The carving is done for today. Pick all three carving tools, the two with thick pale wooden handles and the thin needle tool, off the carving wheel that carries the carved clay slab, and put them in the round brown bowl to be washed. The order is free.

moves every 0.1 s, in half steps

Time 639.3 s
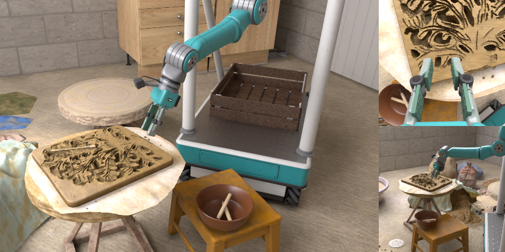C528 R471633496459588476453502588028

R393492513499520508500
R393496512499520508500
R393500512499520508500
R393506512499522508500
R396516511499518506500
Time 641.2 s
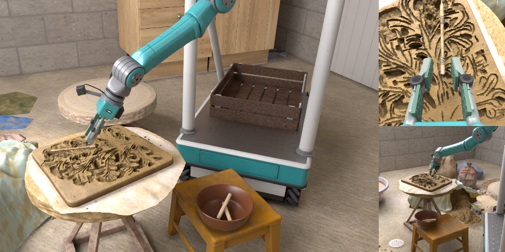C528 R428642499448584486474500596028

hold
R494512501
R488526500500502502500
R486526500
R492520499
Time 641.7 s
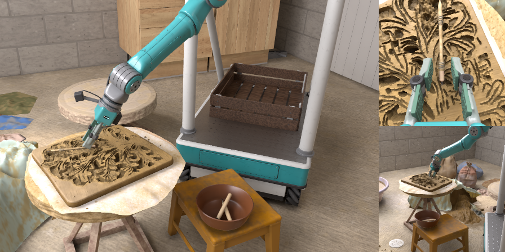C528 R425647499447584486474500597028

R498510500
R500500500
hold
R500496502500500500472
R502498502
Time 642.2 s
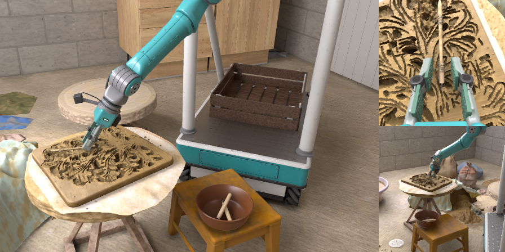C528 R425648499447584486474500597028

hold
hold
hold
hold
hold
hold
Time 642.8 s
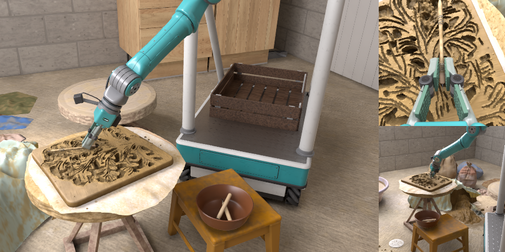C528 R425648499447584486474500597008

R510482501
R524464501
R550456499
R572456496498498500500
R590462493498498498500
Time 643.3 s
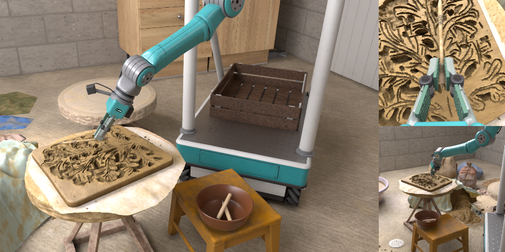C528 R438639498448584485474500596008

R600468490497496496500
R605472487497494494500
R607476485495494495500
R607482485495494495500
R607484487497494492500
